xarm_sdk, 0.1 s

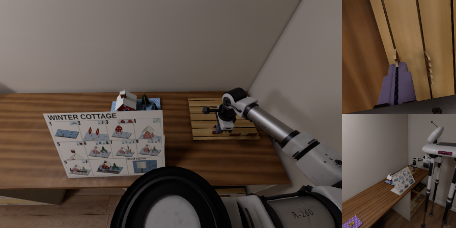R 602 -228 67, 0 0 -100, 100 1 0, 2. Base. Head 0 53. Camera 244 0 667, 61 0 -80, 0 -100 0
arm.set_servo_cartesian([601.8, -228.3, 67.1, 179.9, 0.0, 90.7])
arm.set_gripper_position(14)
base.move(0.0, 0.0, 0.0)
head.move(-0.1, 52.7)

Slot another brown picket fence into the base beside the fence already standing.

arm.set_servo_cartesian([614.8, -183.4, 83.1, 180.0, 0.0, 91.2])
arm.set_gripper_position(0)
base.move(0.0, 0.1, 0.0)
